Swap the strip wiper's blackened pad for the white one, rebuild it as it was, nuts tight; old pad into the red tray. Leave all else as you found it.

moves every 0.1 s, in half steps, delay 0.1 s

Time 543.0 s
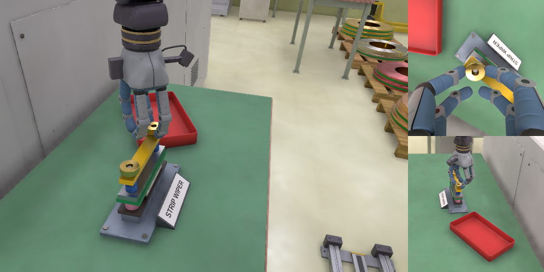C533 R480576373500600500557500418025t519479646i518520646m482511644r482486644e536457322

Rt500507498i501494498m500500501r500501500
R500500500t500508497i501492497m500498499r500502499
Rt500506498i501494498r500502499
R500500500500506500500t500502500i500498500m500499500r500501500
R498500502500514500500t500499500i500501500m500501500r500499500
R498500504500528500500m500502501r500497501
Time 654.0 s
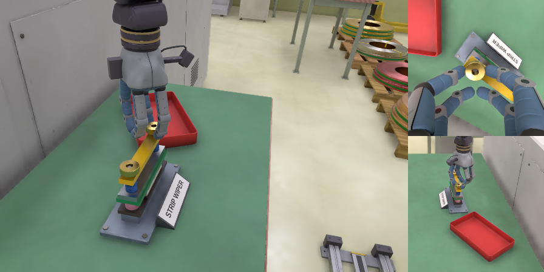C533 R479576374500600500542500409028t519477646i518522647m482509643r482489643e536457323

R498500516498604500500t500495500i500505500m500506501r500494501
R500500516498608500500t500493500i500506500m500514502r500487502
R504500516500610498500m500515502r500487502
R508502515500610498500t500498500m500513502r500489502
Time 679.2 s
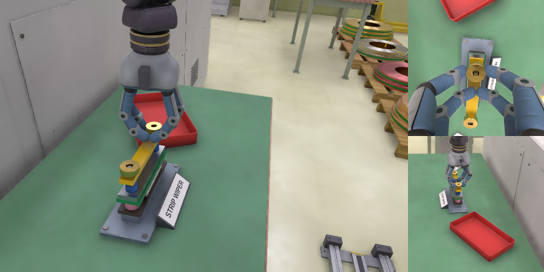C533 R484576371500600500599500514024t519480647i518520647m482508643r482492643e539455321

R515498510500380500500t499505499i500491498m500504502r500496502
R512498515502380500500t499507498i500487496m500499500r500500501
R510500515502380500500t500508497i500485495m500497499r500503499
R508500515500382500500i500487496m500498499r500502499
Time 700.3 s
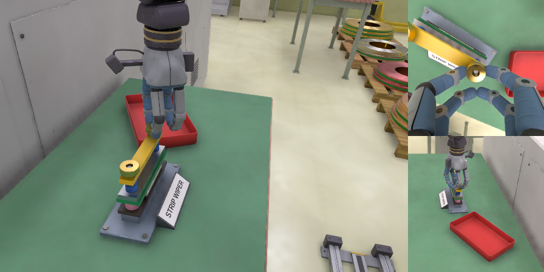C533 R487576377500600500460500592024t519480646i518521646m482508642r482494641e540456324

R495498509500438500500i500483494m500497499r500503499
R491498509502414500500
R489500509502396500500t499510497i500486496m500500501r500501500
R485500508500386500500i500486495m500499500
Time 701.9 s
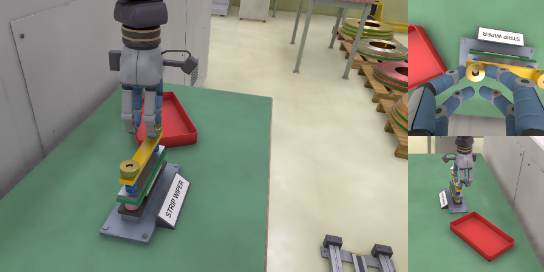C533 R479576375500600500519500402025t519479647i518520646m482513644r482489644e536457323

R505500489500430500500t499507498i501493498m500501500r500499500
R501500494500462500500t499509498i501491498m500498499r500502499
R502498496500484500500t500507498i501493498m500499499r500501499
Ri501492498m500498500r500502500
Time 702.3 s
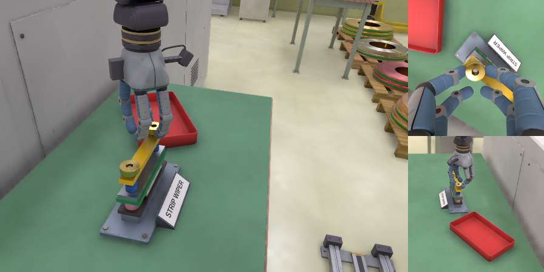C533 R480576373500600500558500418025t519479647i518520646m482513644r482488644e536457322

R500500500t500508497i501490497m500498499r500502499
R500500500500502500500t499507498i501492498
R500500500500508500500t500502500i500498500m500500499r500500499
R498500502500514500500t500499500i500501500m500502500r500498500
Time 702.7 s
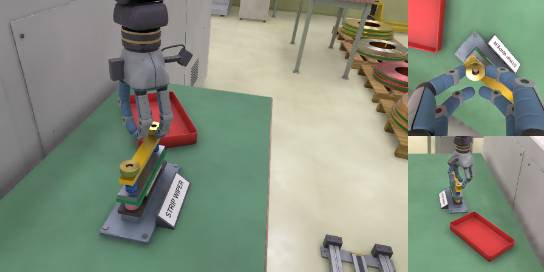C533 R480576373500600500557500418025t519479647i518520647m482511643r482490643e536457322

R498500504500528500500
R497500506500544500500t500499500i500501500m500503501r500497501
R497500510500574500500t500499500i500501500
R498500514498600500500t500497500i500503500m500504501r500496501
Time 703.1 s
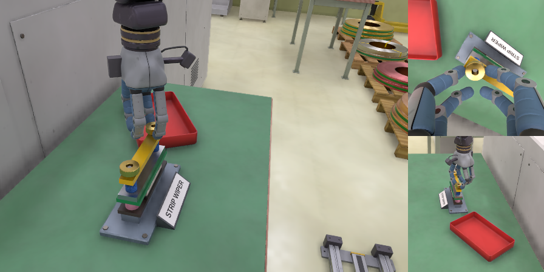C533 R479576374500600500528500404029t519477647i518522647m482514644r482488644e536457323

R500500518498612500500t500493499i500507499m500510501r500489501
R502500518498616498500t500494500i500506500m500511502r500487502
R506502515500616498500t500497500i500504500m500510502r500489502
R510502515500616500500r500493502
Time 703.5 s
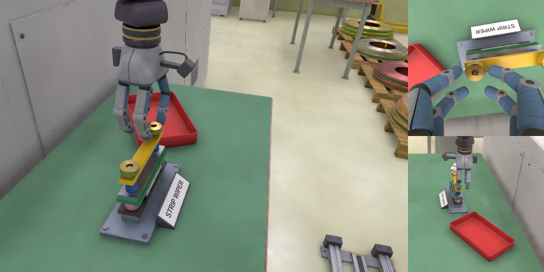C533 R479576378500600500451500413041t519471647i518528646m482524646r482476646e535458325

R512500513500616500500m500504501r500496501
R515500510498616500500
R517500506498616500500
R519500504498616500500
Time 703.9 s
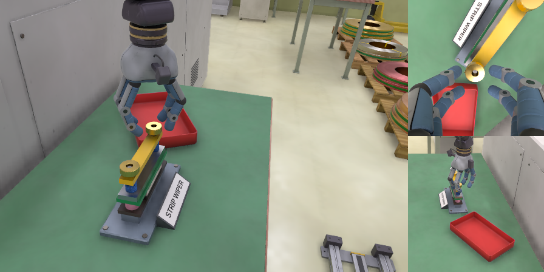C533 R482576380500600500406500466040t519471647i518528646m482528647r482473647e536458326

R516500500500616500500t500501500
R516500496500616498500
R515500492498616500500
R515500490498616500500
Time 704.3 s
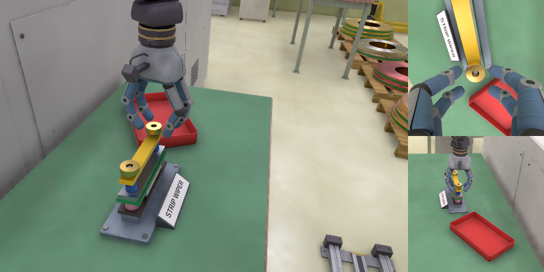C533 R486576379500600500416500554040t519472647i518528646m482528647r482472647e539457325

R513500488500616500500
R508500485500616498500
R506500483498616500500
R502500482498616500500
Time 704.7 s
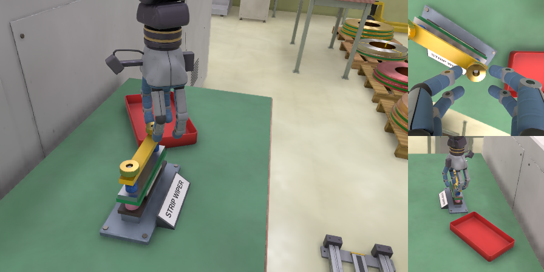C533 R488576377500600500481500598040t519472647i518528646m482528647r482472647e540455323

R498500482498616500500
R496500482500616500500
R492500485500616500500
R488500487498616500500
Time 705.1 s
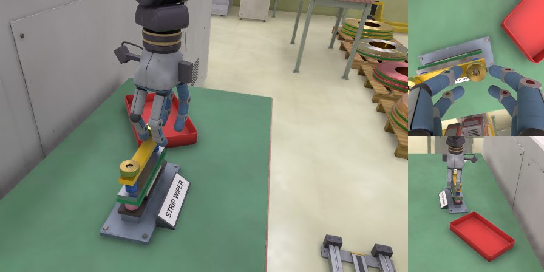C533 R487576373500600501558500581039t519472647i518528646m482528647r482472647e540454321

R485502490498616500500
R485500492498616498500
R483500494500616498500
R484500498500616500500
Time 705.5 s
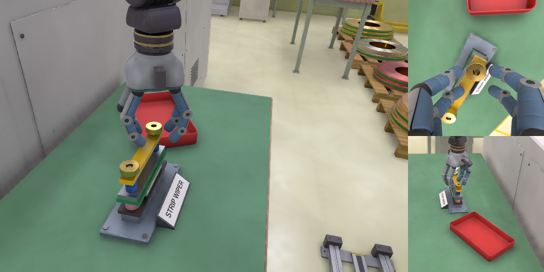C533 R484576371500600500597500523039t519472647i518528646m482528647r482472647e539455321

R482500502500616500500
R485500506498608500500
R490500503498570500500
R496500500500530500500
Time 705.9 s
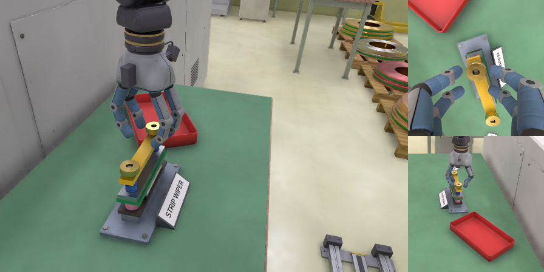C533 R481576372500600500585500447039t519472647i518528646m482528647r482472647e537456322

hold
hold
Rt500503500i500499500m500498500r500502500
Rt500506500i500495500m500495500r500505500
hold
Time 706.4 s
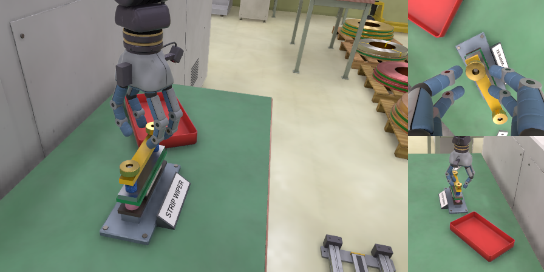C533 R481576372500600500583500444038t519474647i518527646m482527647r482473647e537456321

Rt500506500i500495500m500495500r500505500
Rt500505500i500495500m500495500r500505500
Rt500501500i500495500m500495500r500505500
Rt500503499i500497499m500497499r500503499
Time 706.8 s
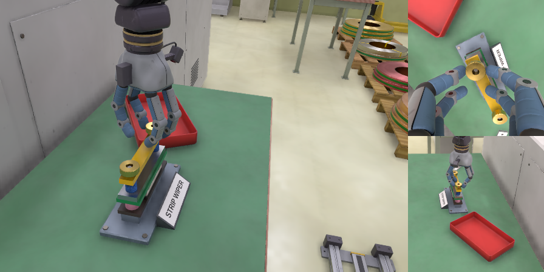C533 R481576372500600500583500445027t519479647i518522647m482521647r482479647e537456321

Rt500508497i500492497m500492497r500507497
Rt500513495i500486495m500487495r500512495
Rt500513495i500484494m500487495r500513495
R502500500500498500500t500514495i500483494m500490496
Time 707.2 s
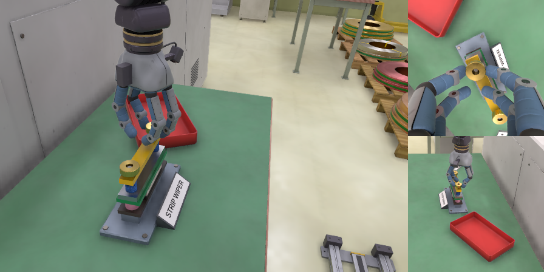C533 R481576372500600500583500445025t519480647i518521646m482514644r482486644e537456321

R502500500500490500500m500495498
R504500500500478500500
R506500497500460500500t500513496i500484495m500498500r500502500
R510500497500440500500
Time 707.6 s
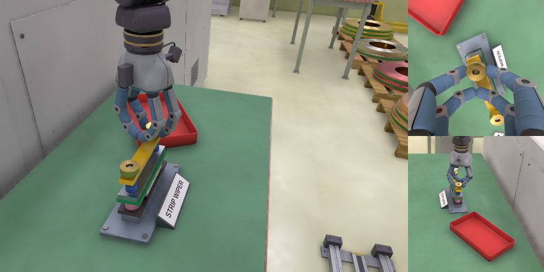C533 R481576372500600500589500454024t519481646i518520646m482507641r482493641e537456321

R514500498500414500500t499511496i500486495m500500501r500501500
R516500498500394500500t499510496i500488496m500501500r500499500
R518500500502384500500t499508497i500490497m500504501r500496501
R518498502502380500500t499507498i500492498m500505502r500495502
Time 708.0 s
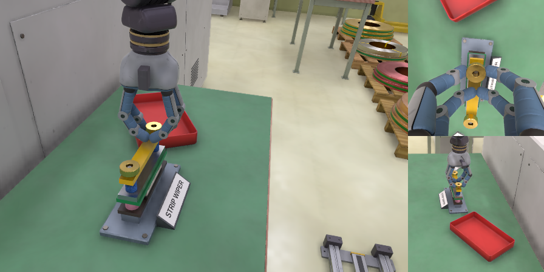C533 R484577372500600500599500514024t520481647i518521646m482507643r482492642e539455321

R515498508500380502500t499506498i500493498m500505502r500495502
R514500513500382500500t499508498i500490497m500502501r500498501
R510500515502382500500t499506498
R508500517502380500500i500491497m500501500r500499500
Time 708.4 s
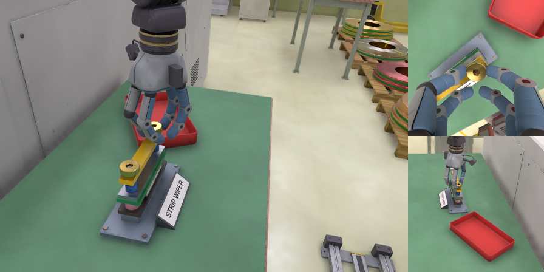C533 R487576373500600500557500582025t519480647i518522646m482512644r482488644e540455322

R504500518500380500500t499505499i501493498m500503501r500497501
R500500518500382500500t500504499i500494499m500504501
R498500518500382500500t500505498i500493498m500502500
R494500517502382500500i500494498m500501500
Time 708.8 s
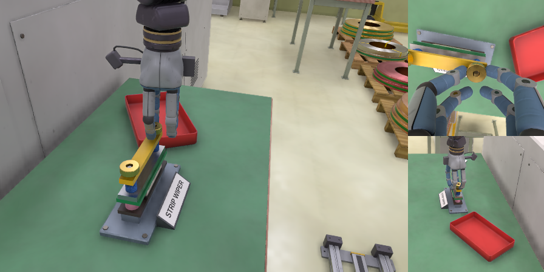C533 R488576376500600500488500599025t519480647i518521646m482514645r482486645e540455323

R490500515502380500500
R487500514502380500500t499508498i500492498m500498500r500502500
R485500510500382500500t499506499
R483498506500382502500t499507498m500498499r500502499
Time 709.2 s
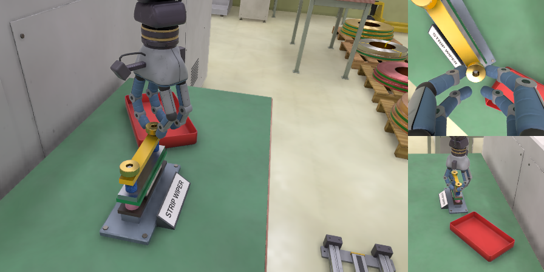C533 R486576379500600500418500558025t519480647i518521646m482515645r482485645e539457325

R482498502500382502500t499508497i501490497m500497499r500503499
R482500500502382500500t500506498i501494498m500501500r500499500
R482500498502382500500
R483500492502380500500t500505499i501496499m500503501r500497501
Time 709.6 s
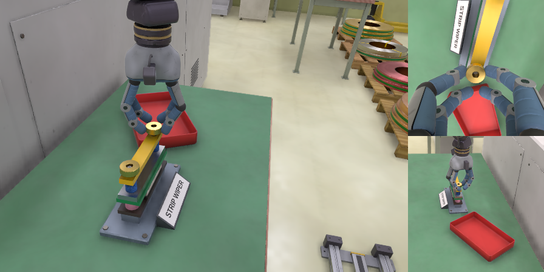C533 R482576380500600500405500470025t519480647i518521646m482512644r482488644e536458326

R485498490500380502500t499506498i501494498
R486500487500382502500t499508498i501493498m500499500r500501500
R490500485502382500500t499507498i501494498m500499500r500500499
R492500483502382500500i501493498r500501499
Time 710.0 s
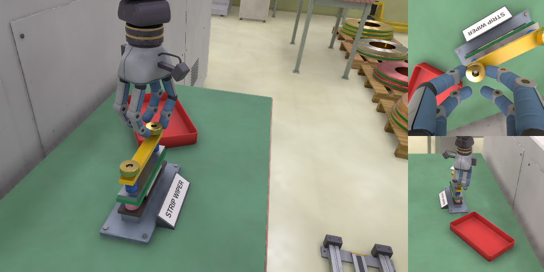C533 R479576378500600500458500409025t519480647i518521646m482514645r482486645e535458325

R498500480500382500500t499506498i501494499m500501500r500499500
R502500480500386502500i501494499
R504500483500404502500t500507498m500500499r500500501
R505500489500428500500t500508497i501492497m500498499r500502499
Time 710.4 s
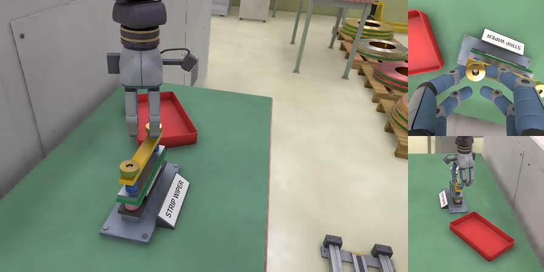C533 R479576374500600500536500407026t519479647i518521647m482514645r482486644e536457323

R501500494500460500500t499510497i501490497m500496499r500504499
Rt499509497i501491497m500498500r500502499
R500500498500498500500t499507497i501493498m500500501r500500501
Rt500508497m500501500r500499500
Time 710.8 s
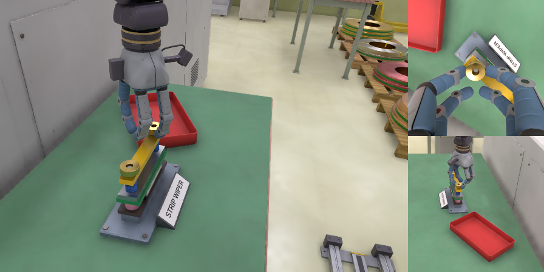C533 R480576373500600500558500419024t519480647i518520646m482512644r482488644e536457322

Rt500506498i501494498m500500499r500501500
R500500500500506500500t500502500i500498500m500499500r500501500
R500500502500514500500t499500500i500501500
R498500504500528500500t500499500m500501500r500499500
R497500506500546500500i500501500r500498500
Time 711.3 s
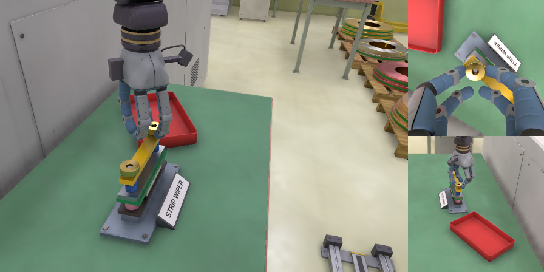C533 R479576373500600500553500415027t519478647i518521647m482512644r482488644e536457322

R497500510500574500500t500499500i500501500m500502500
R498500514500600500500t500497500i500503500m500504501r500496500
R500500516498614500500t500494499i500507500m500510501r500490501
R502500518498616500500i500507500m500512502r500488502
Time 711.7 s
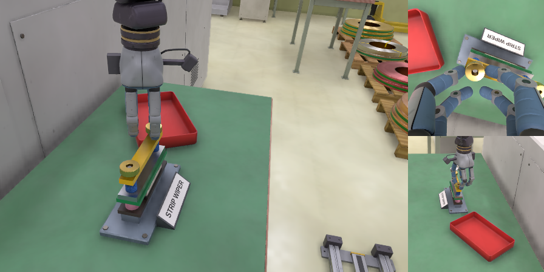C533 R479576375500600500509501400030t519477647i518522647m482513644r482486644e535458323

R506500517498616500500i500504500m500511502r500489502
R510500515498616498500t500499500i500501500m500507501r500493501
R514500513498616498500m500504501
R515500510500616500500r500498500
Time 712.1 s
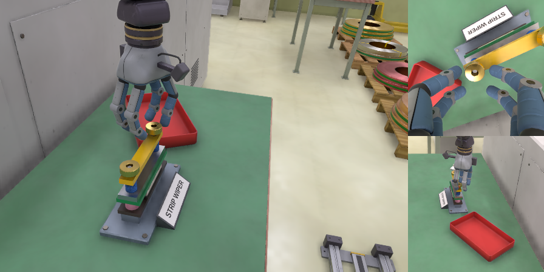C533 R480576379500600500434500425041t519471646i518528647m482525646r482474646e536458325

R517500506500618500500
R516500502500618500500m500501500
R516502500498616500500
R518500498498616500500
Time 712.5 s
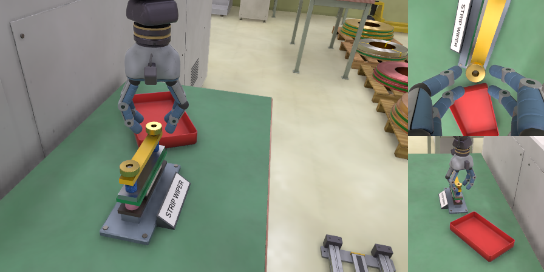C533 R484576380500600500400500507041t519471647i518528647m482527647r482473646e538457325

R517500494498616500500
R513500490500610498500
R507500493500572498500
hold
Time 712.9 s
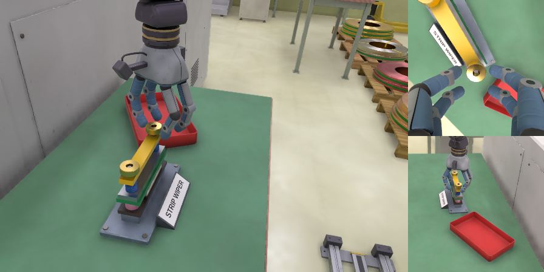C533 R486576379500600500428500570041t519471647i518528647m482528646r482473646e539456325

hold
hold
Rt500504500i500496500m500497500r500503500
Rt500507500i500493500m500495500r500506500
Rt500505500i500495500r500504500
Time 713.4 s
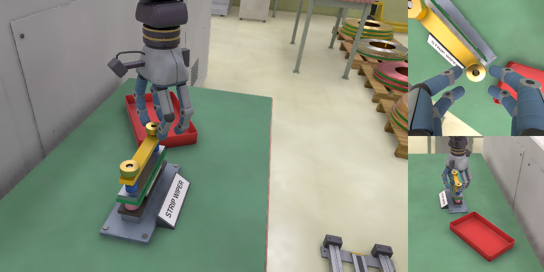C533 R487576379500600500438500578035t519475647i518525647m482526646r482475646e539456324

Rt500505500i500495500m500495500r500504500
Rt500505500i500495500m500495500r500504500
Rm500495500
Rt500501500i500498500m500499500r500500501
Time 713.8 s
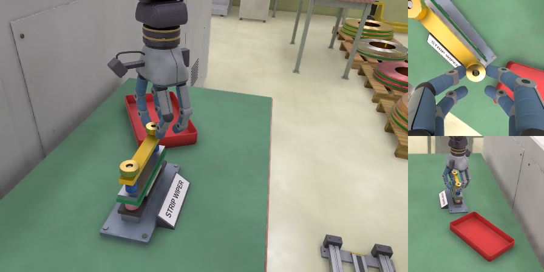C533 R487576379500600500437500578026t519479647i518522647m482521646r482479646e539456324

Rt500505498i500492497m500495498r500505498
Rt500509496i500486495m500489496r500511496
Rt500512495i500482493m500485494r500515494
R500500500500496500500m500489496r500511496
R498500500500486500500t500513496i500482494m500493498r500507498
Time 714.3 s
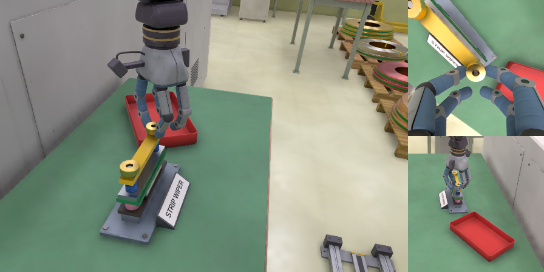C533 R487576379500600500437500578024t519480646i518520646m482508642r482491642e539456324

R496498502500470502500t500512496
R495498505500450502500
R491498507500428500500t499511496i500483494m500499500r500501500
R487500508502410500500t499509497i500485495m500501500r500499500
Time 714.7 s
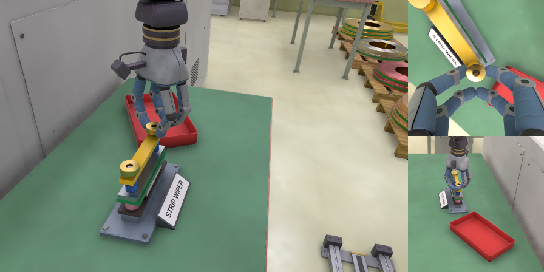C533 R486576379500600500420500560023t519481646i518520647m482506642r482493642e538457325

R487500508502400500500t499508497i500488496m500503501r500497501
R487498506502396500500t499507498i500490497m500504502r500496502
R484500502500394500500i500491497m500504502r500496502
R484498500500394500500i500490497
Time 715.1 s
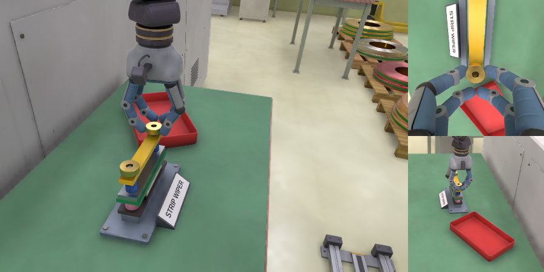C533 R483576380500600500400500504023t519480647i518520646m482509643r482491643e537458325

R484500498500394500500i501491497
R485500494502396502500t499507498i501492498m500502500r500498500
R487500491502396502500i501492498m500501500r500499500
R490498487502396502500i501493498m500502500r500498500
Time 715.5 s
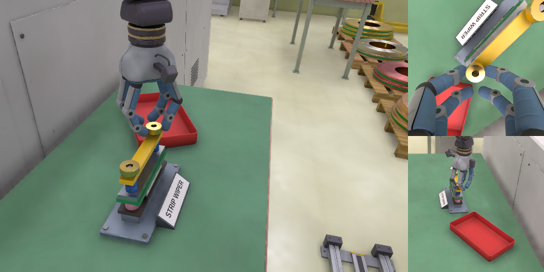C533 R480576379500600500429500430025t519479647i518520647m482512644r482487644e536458325

R492500487500396500500t499508497i501491497m500499500r500501500
R494500485500396500500t499509497i501490497m500498499r500502499
R498500484500396500500i501490497m500498499
R500498484502396502500t499510497i501488496m500498499r500502499
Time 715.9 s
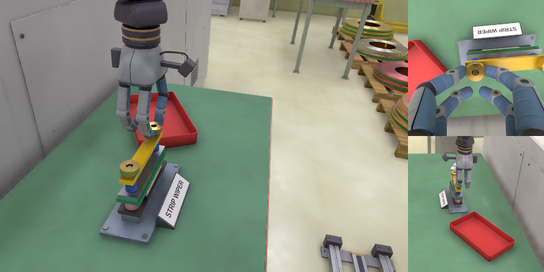C533 R479576376500600500494500400024t519479647i518520647m482511644r482488644e535458324

R500500484502404500500t499511496i501488496m500497499r500503499
R505500487500420500500t500510497i501488496
R503500492500446500500i501488496m500499500r500501500
R502500496500474500500
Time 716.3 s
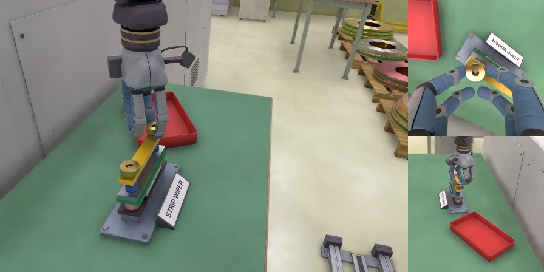C533 R479576373500600500553500415024t519480647i518520647m482509643r482491643e536457322

Rt499509497i501490497m500502501r500498501
Rt499508497i501491497m500503501r500497501
Rt499507498i501492498m500504501r500496501
R500500500500504500500t500504499i501496499m500501500r500499500
R500500500500508500500t501500500i500499500m500498499r500502499
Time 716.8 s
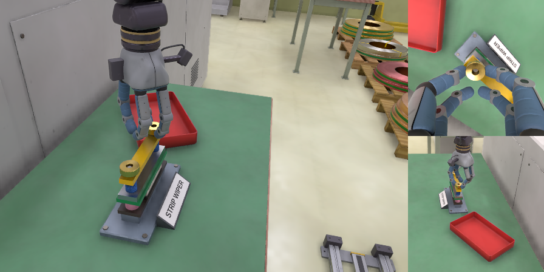C533 R480576373500600500558500418025t519479647i518520647m482511644r482488644e536457322

R498500502500520500500i500501500m500498499r500502499
R496500504500536500500t500499500m500499500r500501500
R497500508500560500500i500501500m500501500r500499500
R497500512498588500500t500499499i500501499m500502500r500498500
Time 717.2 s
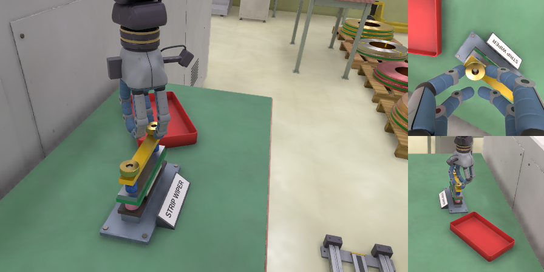C533 R479576374500600500542500409028t519477647i518522647m482510643r482489643e536457323

R500500516498606500500t500496499i500505499m500506500r500494500
R502502518498614500500t499492499i500508500m500514502r500487502
R504500518500616500500t499494500i500506501m500514503r500487503
R508500517500616500500t499498500i500503500m500512502r500489502
